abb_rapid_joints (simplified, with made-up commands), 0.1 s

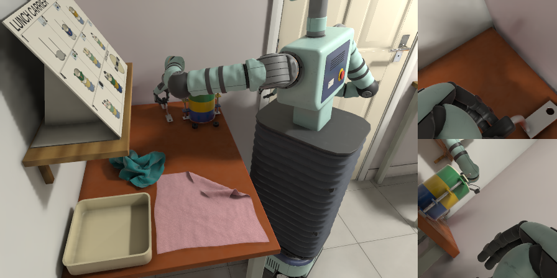R joints -32 28 -11 132 102 -21 -75, 302 -173 42, 59 41 -70, 58 39 72, 22, tips 13 22 105, 18 56 106, 4 56 105. L joints 70 52 -67 85 82 -93 143, 602 233 72, 7 -33 -94, -51 -82 25, 13, tips 13 -25 104, 18 -49 105, 4 -51 105. Torso joints 243. Base. Camera -336 1055 753, 51 -63 -59, -77 -63 1
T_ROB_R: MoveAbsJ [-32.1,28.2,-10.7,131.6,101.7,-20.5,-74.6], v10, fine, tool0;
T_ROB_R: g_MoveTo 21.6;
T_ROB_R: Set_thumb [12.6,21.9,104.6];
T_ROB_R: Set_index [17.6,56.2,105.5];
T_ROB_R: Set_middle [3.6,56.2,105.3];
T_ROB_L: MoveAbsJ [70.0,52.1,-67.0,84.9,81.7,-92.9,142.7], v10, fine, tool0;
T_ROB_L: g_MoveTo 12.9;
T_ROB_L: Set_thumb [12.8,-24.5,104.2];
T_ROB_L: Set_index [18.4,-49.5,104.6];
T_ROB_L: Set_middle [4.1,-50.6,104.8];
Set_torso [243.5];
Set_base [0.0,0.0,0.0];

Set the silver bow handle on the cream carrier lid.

T_ROB_R: MoveAbsJ [-32.2,28.2,-10.6,131.6,101.8,-20.6,-74.8], v10, fine, tool0;
T_ROB_R: g_MoveTo 21.5;
T_ROB_R: Set_thumb [12.5,22.1,104.6];
T_ROB_R: Set_index [16.8,56.2,104.9];
T_ROB_R: Set_middle [3.6,55.9,104.8];
T_ROB_L: MoveAbsJ [72.0,54.0,-65.9,87.1,85.0,-95.2,141.3], v150, fine, tool0;
T_ROB_L: g_MoveTo 0.5;
T_ROB_L: Set_thumb [13.8,-39.1,100.0];
T_ROB_L: Set_index [17.5,-40.2,101.0];
T_ROB_L: Set_middle [4.2,-45.1,102.2];
